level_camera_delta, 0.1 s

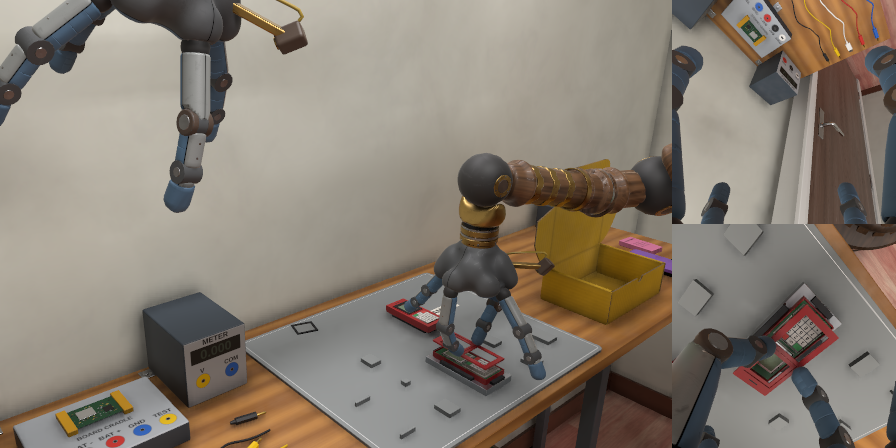R 227 539 926, -1 100 1, -77 0 -63, 31, tips 0 -25 179, 135 0 166, 0 25 179, -136 0 166. L -202 105 574, -48 87 13, 64 45 -62, 195, tips 0 110 179, 110 0 179, 0 -110 179, -110 0 179. Camera 606, 0 34 94, 100 -1 0

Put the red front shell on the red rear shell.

R501510500499500500485t500503498m500495498r496500497 L501499500
